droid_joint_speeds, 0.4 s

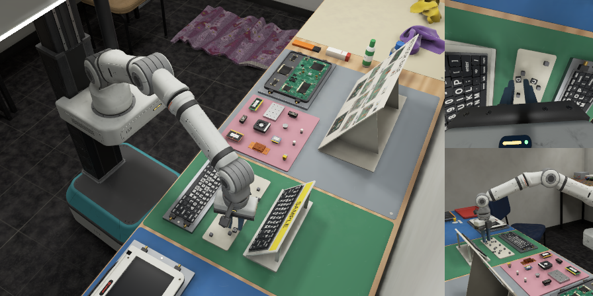R joints 15 56 54 0 70 53, 750 -181 31, 0 1 -100, -93 -37 0, 19. Torso joints 388. Camera 1119 -731 1085, -40 54 -74, 80 60 -1

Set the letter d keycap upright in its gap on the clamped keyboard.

[-0.01, 0.03, 0.02, -0.03, -0.07, 0.13, 0.83, 0.000]
